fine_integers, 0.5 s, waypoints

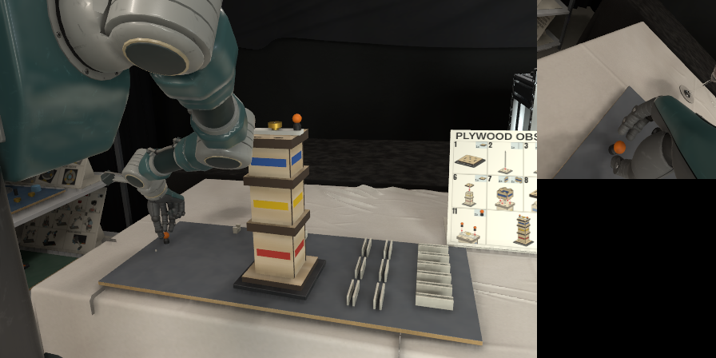R 570 219 52, 0 0 -100, 99 17 0, 28, tips 15 25 124, 23 68 125, 7 68 125, -10 40 66, -21 39 60. Base. Camera -336 -407 498, 90 33 -29, 33 -94 -5
56984,21944,5246,-20240,-24003,29,2759,1530,2533,12445,2333,6798,12534,664,6788,12512,-992,4018,6593,-2115,3860,5961,0,0,0

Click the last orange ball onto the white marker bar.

57026,21874,4380,-20255,-24014,11,2195,1530,3034,12445,2333,6298,12534,664,6288,12512,-995,3969,6567,-2082,3860,5960,-10,-5,-1
